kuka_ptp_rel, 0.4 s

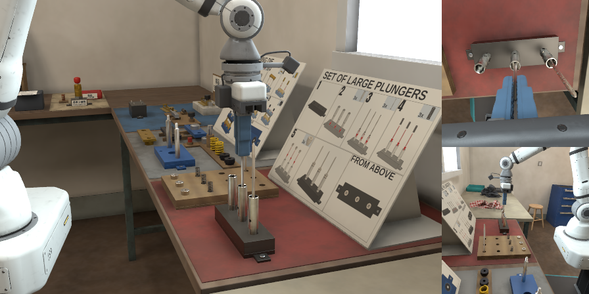R joints 8 15 108 0 58 -19, 528 -64 162, 0 0 -100, 19 -98 0, 4. Torso joints 363. Camera 403 -899 392, 10 96 -26, 99 -11 -2

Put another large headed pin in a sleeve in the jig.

PTP_REL {A1 0.02, A2 -0.04, A3 0.04, A4 0.03, A5 -0.09, A6 -0.04}
GRIP(18.3)
